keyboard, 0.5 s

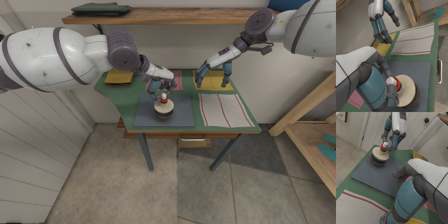R 208 340 490, 0 100 -1, -100 0 9, 96, tips 21 -1 153, 34 116 155, 9 116 155. L -20 355 412, 0 100 2, -77 2 -64, 8, tips 24 -37 132, 27 -76 135, 9 -56 79. Base. Head 0 48. Camera 1237, 0 74 67, 100 0 0

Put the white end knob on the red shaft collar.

L> r4 z2 thumb -2 11 4 index -1 -10 4
